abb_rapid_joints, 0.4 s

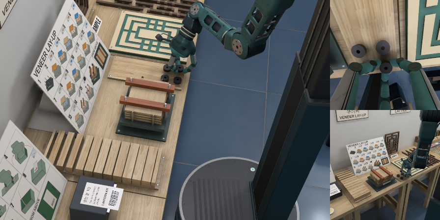R joints 58 6 77 40 -91 78, 308 -233 34, 1 0 -100, -75 -66 -1, 25, tips 0 -19 152, 19 11 152, -18 11 152. Torso joints 828. Base. Camera 479 1251 1487, -6 -66 -75, -100 1 7
MoveAbsJ [58.4,6.4,77.3,39.9,-91.4,78.3], vmax, fine, tool0;
g_MoveTo 25.0;
Set_thumb [0.0,-19.2,152.3];
Set_index [19.1,11.0,152.2];
Set_middle [-18.4,10.6,152.2];
Set_torso [828.4];
Set_base [0.0,0.0,0.0];

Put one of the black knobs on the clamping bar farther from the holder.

MoveAbsJ [51.0,7.9,85.6,43.6,-100.5,87.6], vmax, fine, tool0;
g_MoveTo 9.9;
Set_thumb [0.0,-10.4,147.8];
Set_index [6.1,4.0,146.1];
Set_middle [-6.7,3.8,146.4];
